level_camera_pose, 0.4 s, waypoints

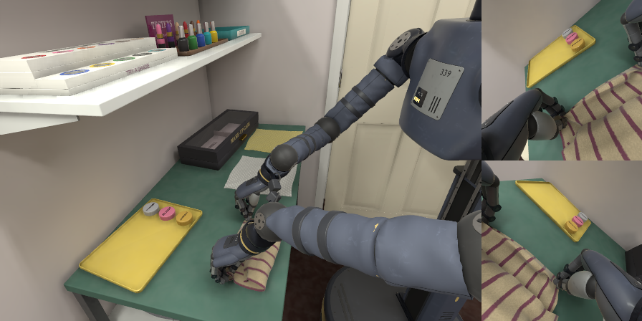R -6 540 595, 2 100 -5, -98 2 18, 0, tips 13 48 124, 22 51 126, 3 53 126, -13 47 121, -28 49 109. L -48 540 407, 3 100 2, 96 -2 -29, 0, tips 15 -51 122, 21 -62 125, 4 -60 124, -13 -58 121, -28 -60 109. Base. Camera 1021, -3 50 87, 100 6 0
R499635399502600495402502518000t500500500i500500500m500500500r500500500l500500500 L488635352503600502596498471000t500500500i500500500m500500500r500500500l500500500 B500500500

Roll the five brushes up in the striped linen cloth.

R499633399t506531484i498480491m501490495r500501501 L488632352503600502596498471000t503478487i499515495m500506497
